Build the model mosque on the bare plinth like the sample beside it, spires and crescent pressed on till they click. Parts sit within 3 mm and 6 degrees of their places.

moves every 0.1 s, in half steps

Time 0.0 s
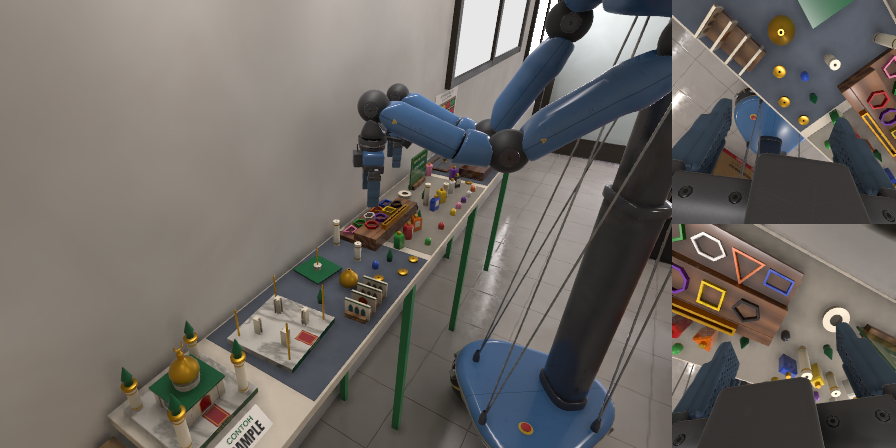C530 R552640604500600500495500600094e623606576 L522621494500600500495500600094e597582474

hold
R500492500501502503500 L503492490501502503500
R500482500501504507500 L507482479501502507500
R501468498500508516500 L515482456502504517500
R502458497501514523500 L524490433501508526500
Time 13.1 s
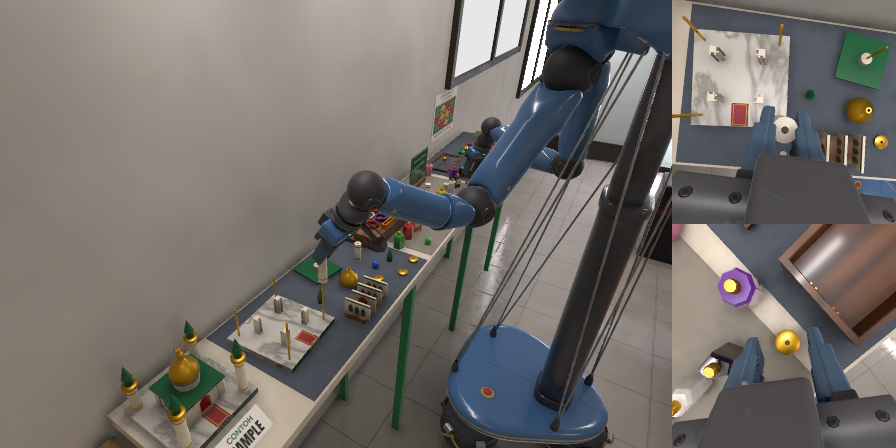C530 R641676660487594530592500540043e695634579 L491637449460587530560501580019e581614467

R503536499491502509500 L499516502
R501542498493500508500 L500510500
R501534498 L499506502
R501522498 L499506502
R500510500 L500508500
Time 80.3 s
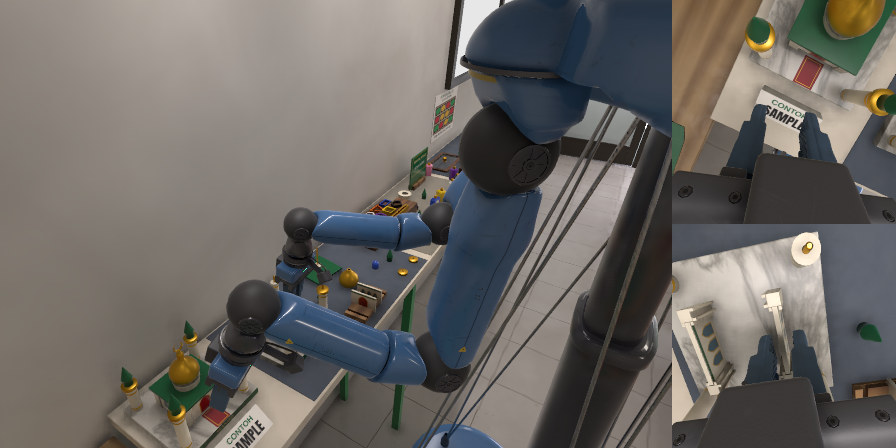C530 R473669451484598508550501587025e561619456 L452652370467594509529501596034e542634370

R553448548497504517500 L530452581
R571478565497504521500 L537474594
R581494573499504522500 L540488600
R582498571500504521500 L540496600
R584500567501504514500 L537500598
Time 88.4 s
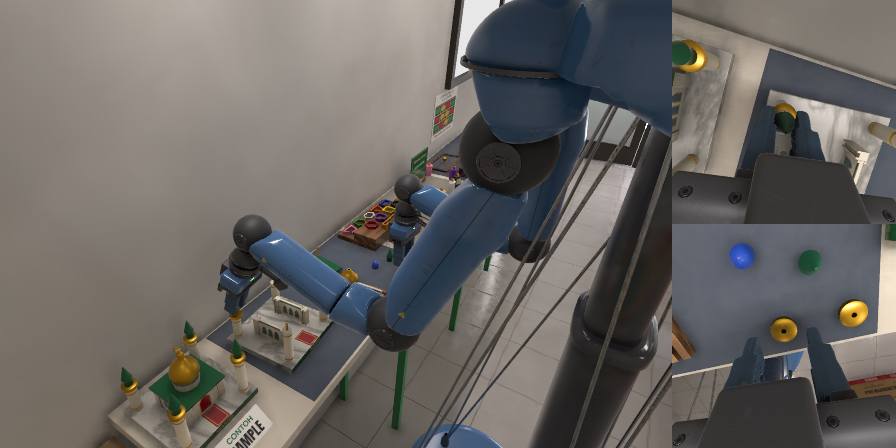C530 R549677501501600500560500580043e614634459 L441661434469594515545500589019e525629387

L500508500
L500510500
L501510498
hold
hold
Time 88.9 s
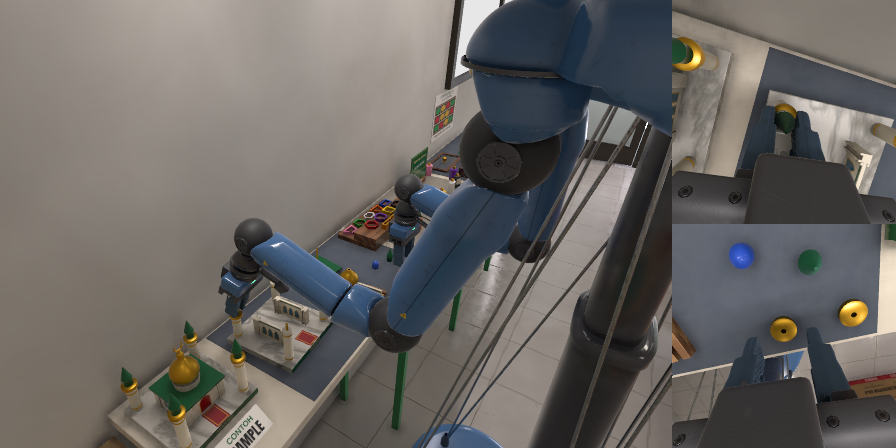C530 R549677501501600500560500580043e614634459 L441663434469594515545500589019e526629386

R500514500 L498506499
R498528499 L498510499
R498538499 L497512501
R498540499 L497516501
R497532501 L497518501
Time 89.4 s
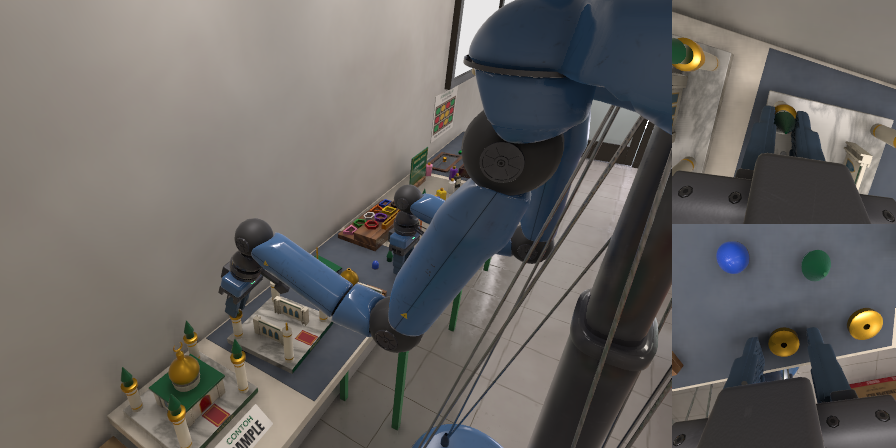C530 R549685501501600500560500580043e615634459 L441663434468594516545500589019e526629386

R497520501 L496522500
L496524500
L496526500
R495502502500500500500
R495502502 L496524500
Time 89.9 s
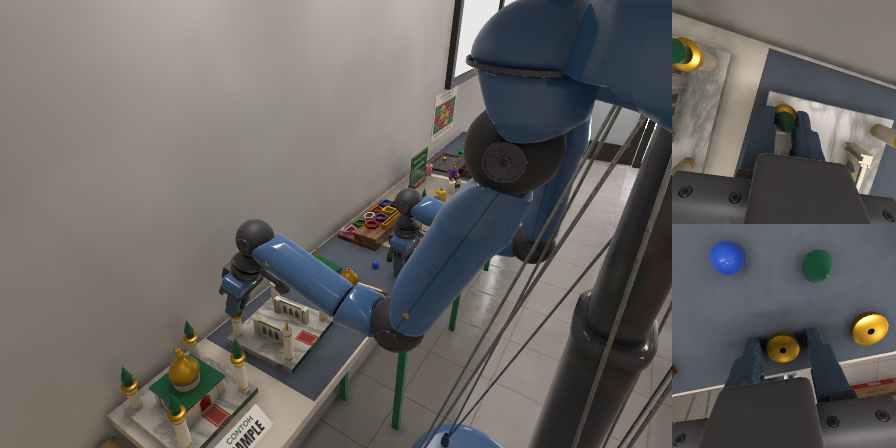C530 R549687501500600500560500580043e616634459 L441663434468593516545500589019e526629386

R495500502500500500500 L496516500
L498508499
L498502499
L499496497
hold
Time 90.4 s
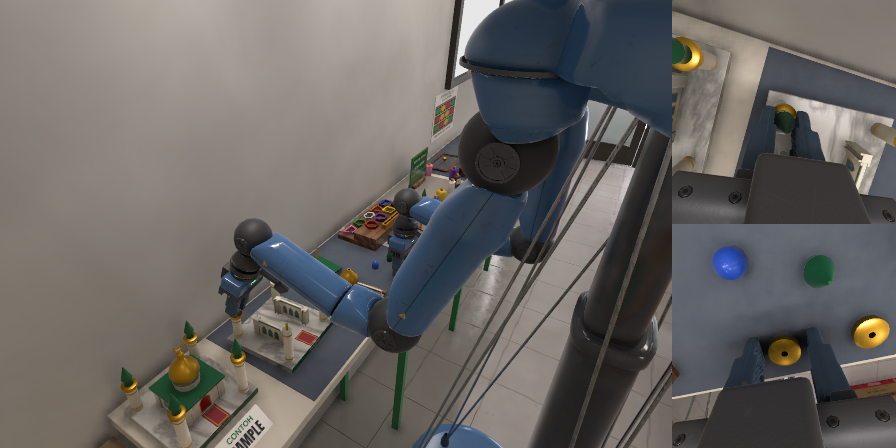C530 R548687501500600500560500580043e616634459 L441663434470594515545500589019e526629386

L498496499
R501500498
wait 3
R500500500500500500460 L498496499500500500515
R500500500500500500460
R500500500500500500460
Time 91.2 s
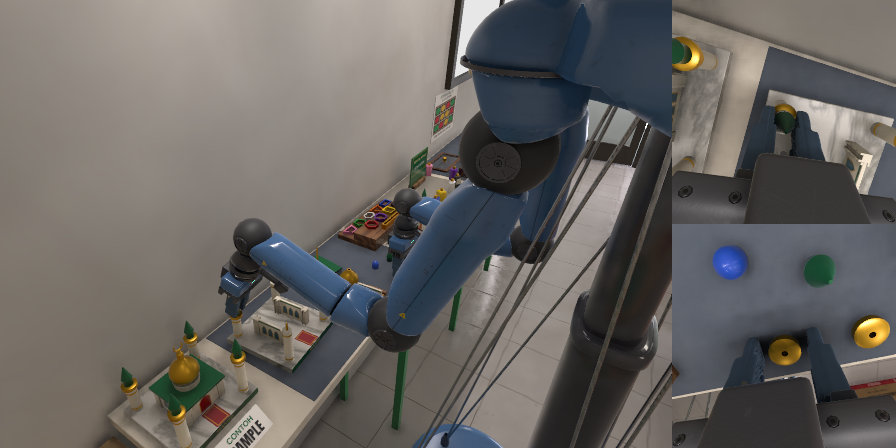C530 R549687501500600500560500580043e616634459 L441663434470594515545500589019e526629387

hold
R500498500500500500468 L501498498
hold
R500488500 L503490499
R501470498501500503500 L500472500
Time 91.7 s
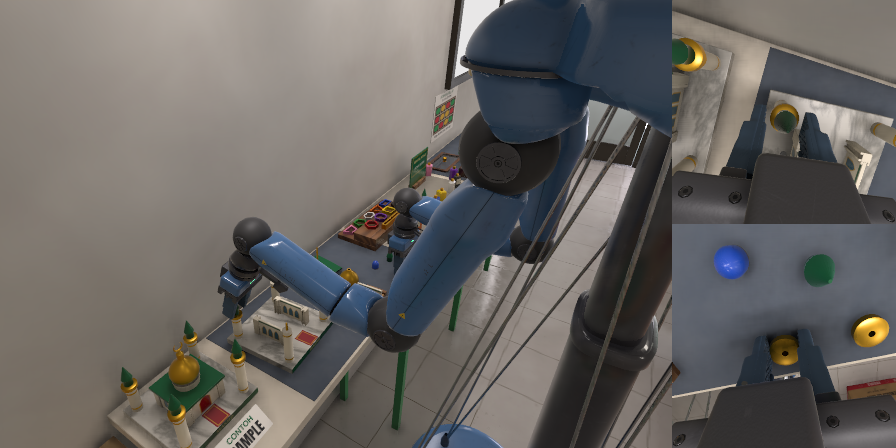C530 R548686501500600500560500580027e616634459 L441662434470594515545500589034e526629387

R494442494503500504500 L501448498500500500484
R485416489505500507500 L502422492
R473406478507500513500 L505420471
R459408466506500515500 L507440438500502500500
R444420453505500516500 L513468411
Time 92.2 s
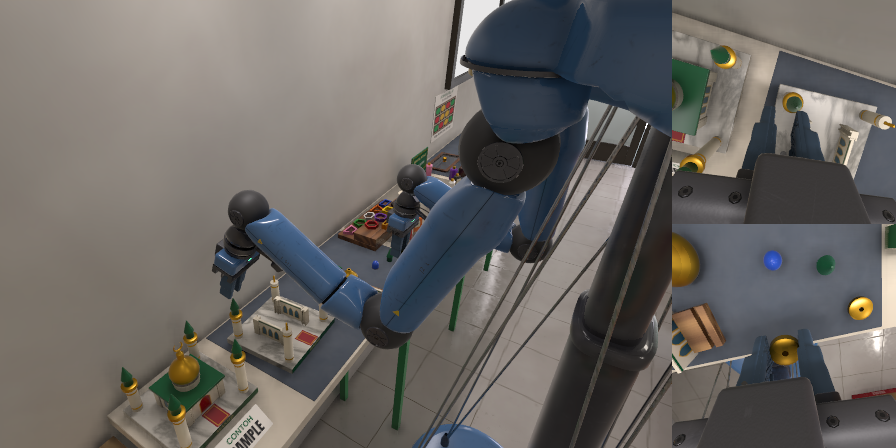C530 R543665497491599505560502580027e615634460 L442645427469594516545500589018e523628386

R432434441503500520500 L514488400500502500500
R427450434500500521500 L515498399500502500500
R423462429498498520500 L515500399
R420476426496498516500 L515500399498502499500
R419484423494498515500 L515502399
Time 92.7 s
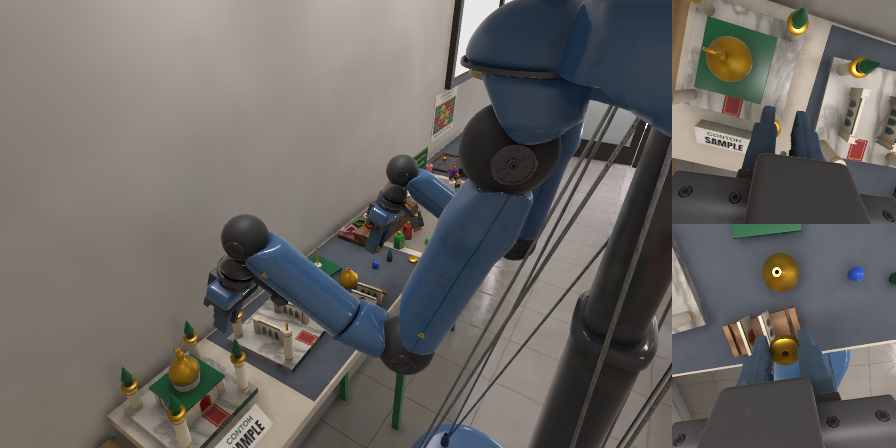C530 R522652478474597505558511581027e606634462 L446643399470594516547500588018e530631376

R422492422492498510500 L515504399498502499500
R423496420491498504500 L515508399
R424500419491500500500 L514522405500502500500
R428500416494500494500 L512542417
R432502416495498488500 L510554437498502499500
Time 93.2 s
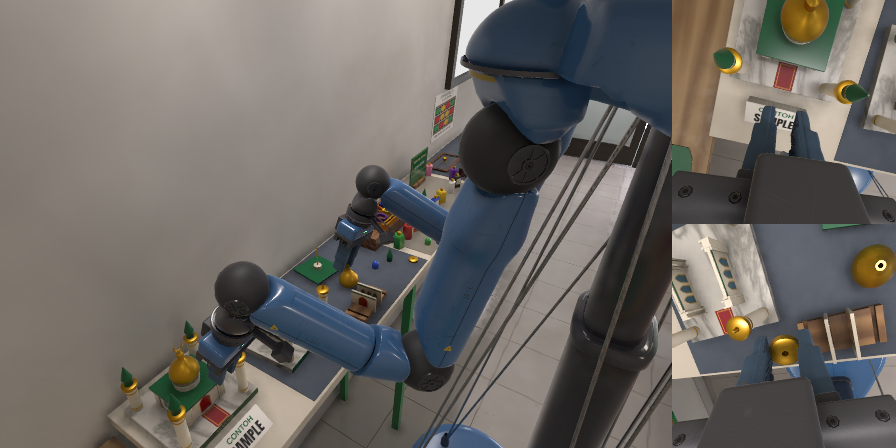C530 R502650456472596499557517580027e588631460 L450648373470594517549499587018e537633369

R434502417495498484500 L505556462497502501500
R437502417496500482500 L503548483
R439500416498500478500 L501534494
R441500417501500478500 L501520498
R443498418502500480500
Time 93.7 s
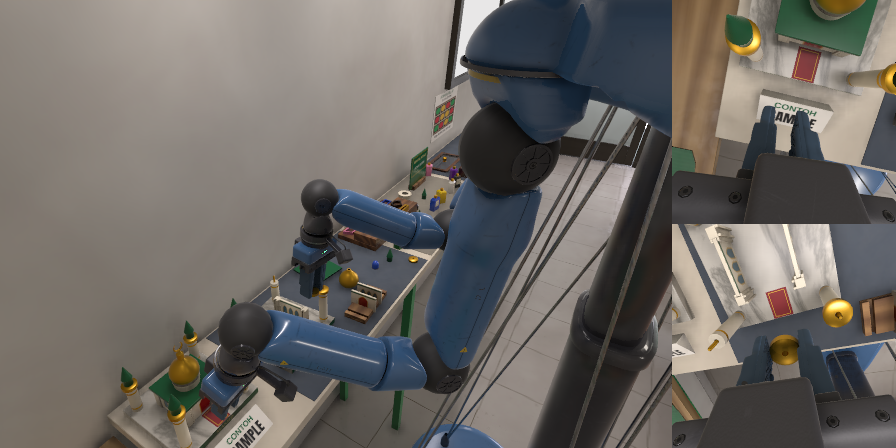C530 R484651433491600498560507580027e563619450 L451660367470594517550500587018e542634369

R449498423502498485500
R456498434501498489500
R467500452501500494500
R480500470
R488500484501500498500
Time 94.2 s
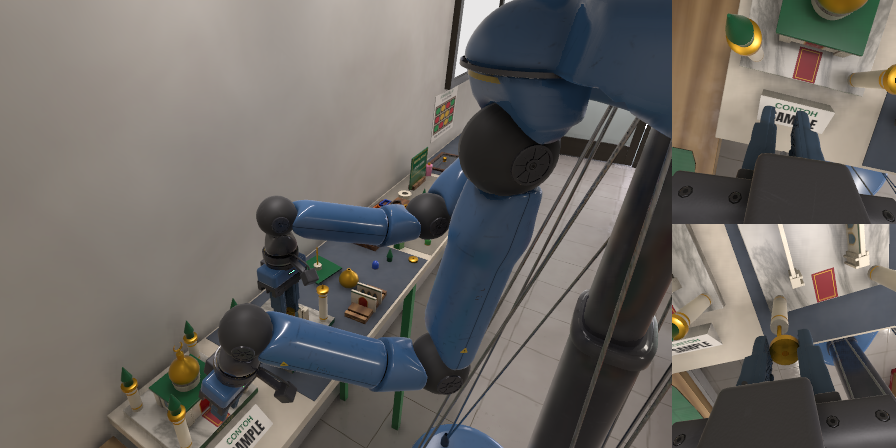C530 R473651417501600499560500580027e548605441 L451660367470594516550500587018e542634369

hold
hold
hold
R499512502499502502500
R497524501500502504500
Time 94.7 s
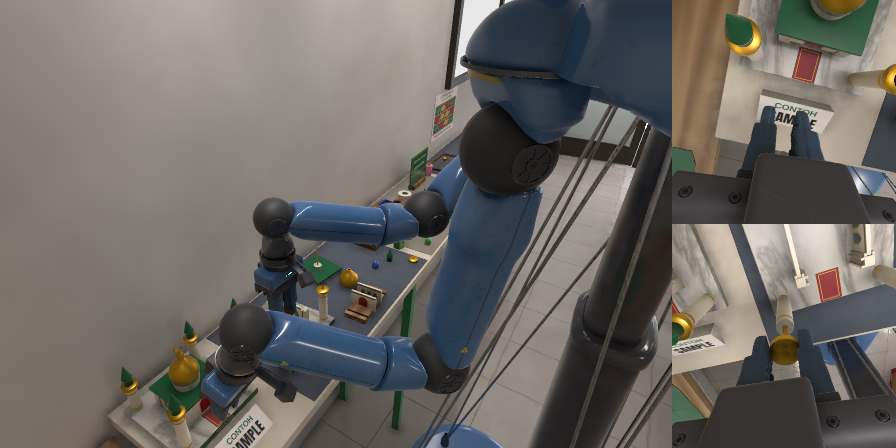C530 R473651416501600500560500580027e547604441 L451660367470594516550501587018e542634369

R499522502
R500514500
R500508500
R500506500
R500508500
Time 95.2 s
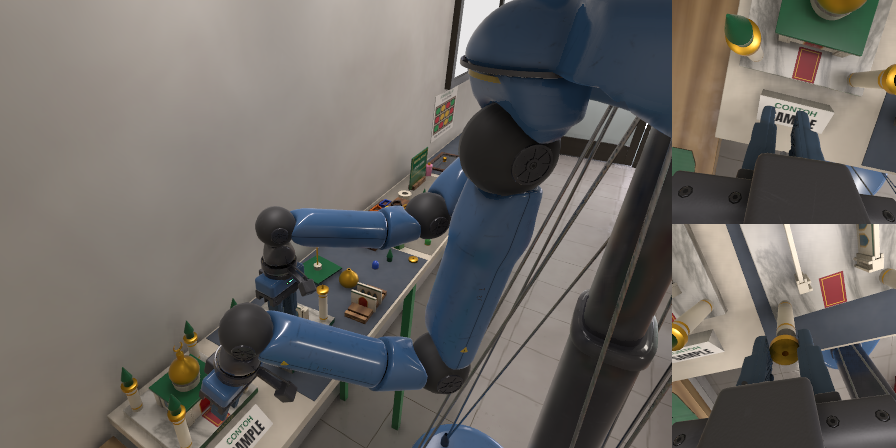C530 R472656416500600500560500580027e548605441 L451660367470594516550501587018e542634369

R500510500
hold
hold
hold
R500510500
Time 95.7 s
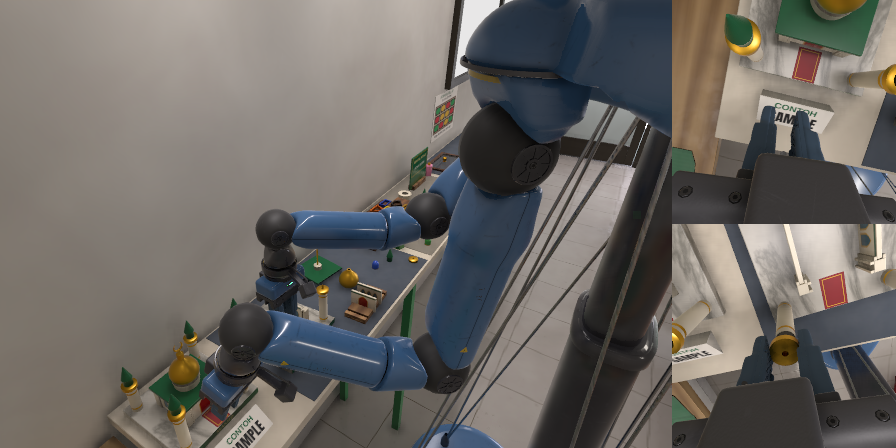C530 R472657416500600500560500580027e548606441 L451660367470594516550501587018e542634369

R500520500
R500518500
R500510500500500500516
R500506500
hold
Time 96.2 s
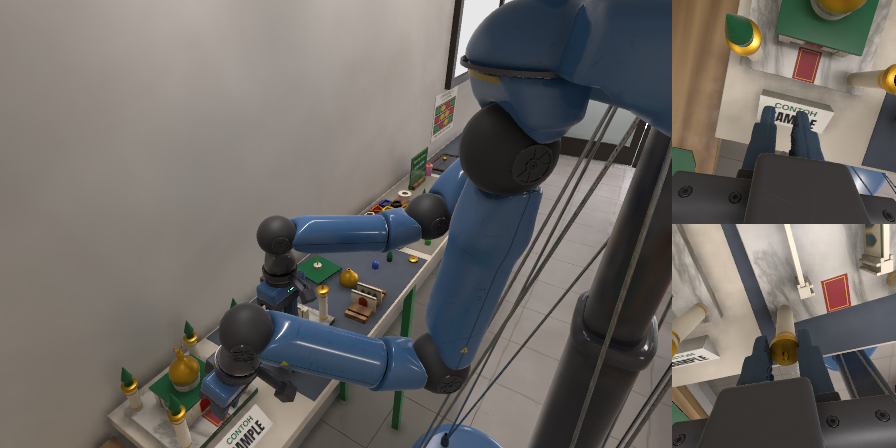C530 R472661416500600500560500580031e549606441 L451660367470594516550501587018e542634369

hold
R500496500 L500498500
R500478500 L505482507
R503458504 L514466519
R516444525500500504500 L531470547499500502500
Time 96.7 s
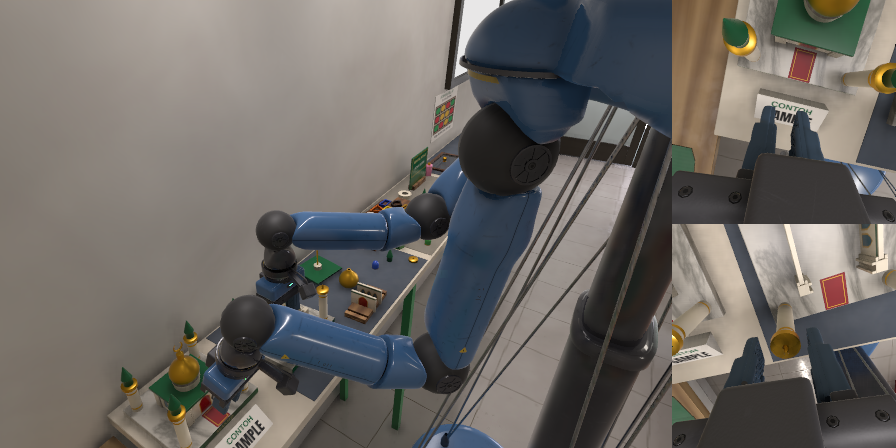C530 R472656416500600500560501580043e548606441 L452656369470594516550501587018e542634370

R533446551500500509500 L550482574500500504500
R550468571499500513500 L560492589500500504500
R559488583499500518500 L563496592502500505500
R560498589500500521500 L561498591502500505500
R560500589500500521500 L559498590504500505500
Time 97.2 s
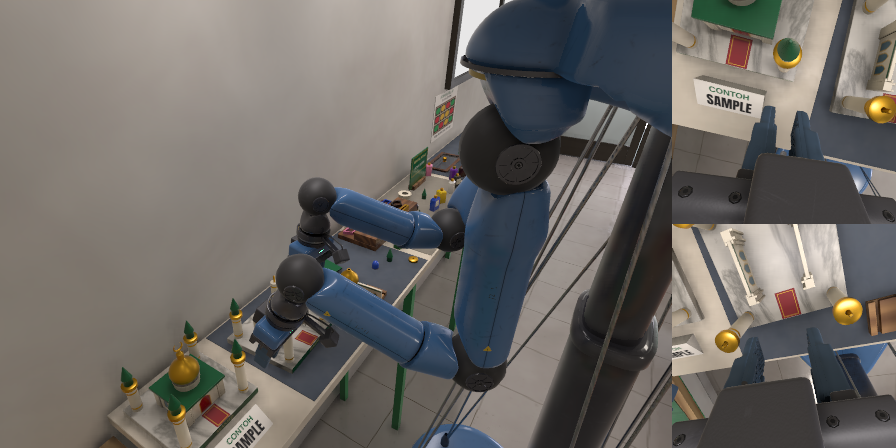C530 R485648435485599499559510580043e566621451 L468653392466593516549503587018e558634370

R559502588503500520500 L559500590505502503500
R560502586505502519500 L560500589506502501500
R562500585507502520500 L559500590505500498500
R566500587508500518500 L561500591505500496500
R566500587509502512500 L563502592504502493500
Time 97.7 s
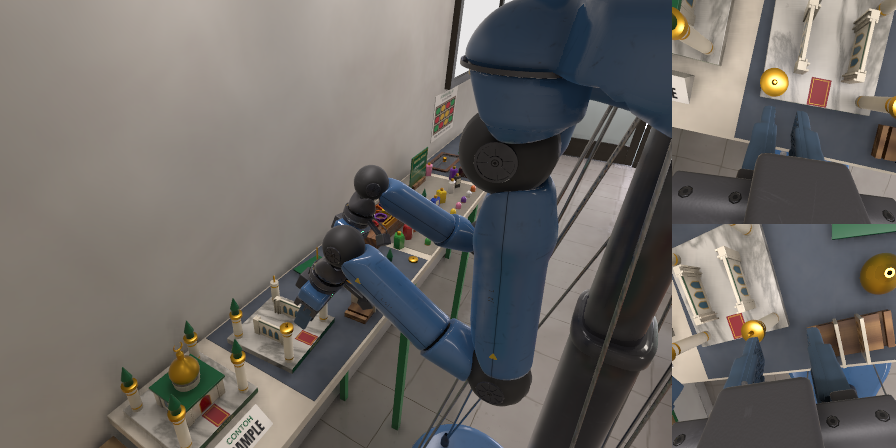C530 R502648459466594503557518580043e592632460 L485653417465592520549500587018e563633363

R567500585510502508500 L563502592503502490500
R569500582511502504500 L564502591501502489500
R571500583512502500500 L562500590498500487500
R573500582510502494500 L562502590496500486500
R576502581509502491500 L564502591493502487500
